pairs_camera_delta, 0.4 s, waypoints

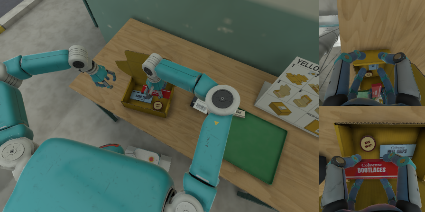R -17 -77 794, 3 38 92, -48 -81 35, 60, tips 0 -38 123, 39 0 123, 0 35 123, -37 0 122. L -260 -123 797, 27 32 91, -46 -79 41, 40, tips 0 26 123, 26 0 123, 0 -27 123, -26 0 123. Base. Camera 1632, -4 -38 -92

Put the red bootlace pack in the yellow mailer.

R: position x=-70 y=-13 z=+36 rotation rx=+0.2 ry=-0.1 rz=+0.0 grip=-15 thumb thumb_x=+0 thumb_y=+12 thumb_z=-3 index index_x=-20 index_y=+0 index_z=-5 middle middle_x=+0 middle_y=-19 middle_z=-5 ring ring_x=+18 ring_y=+0 ring_z=-5 | L: position x=+0 y=+0 z=+0 grip=+1 thumb thumb_x=+0 thumb_y=+0 thumb_z=+0 index index_x=+0 index_y=+0 index_z=+0 middle middle_x=+0 middle_y=+0 middle_z=+0 ring ring_x=+0 ring_y=+0 ring_z=+0 | base forward=+0 left=+0 turn_left=+0.0
